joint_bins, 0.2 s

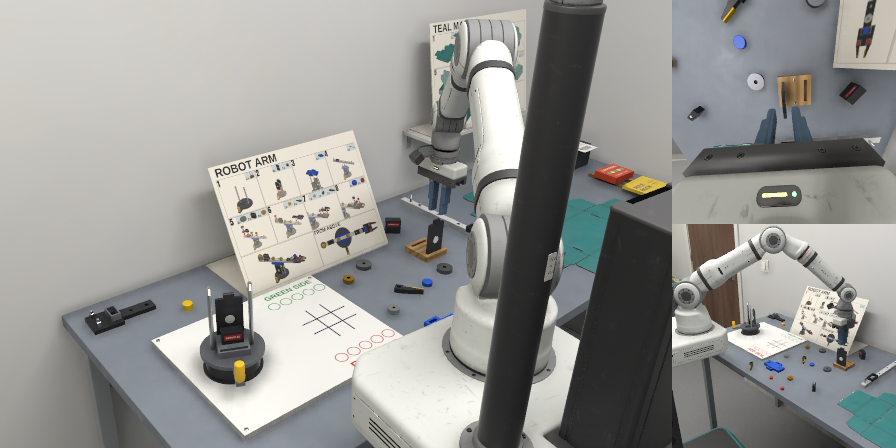R joints 36 54 77 1 49 -132, 589 -375 137, 1 1 -100, 99 10 1, 22. Torso joints 582. Base. Camera -458 673 827, 72 -52 -45, -57 -82 2

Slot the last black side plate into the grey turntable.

127 133 128 126 122 132 50 128 128 128 128
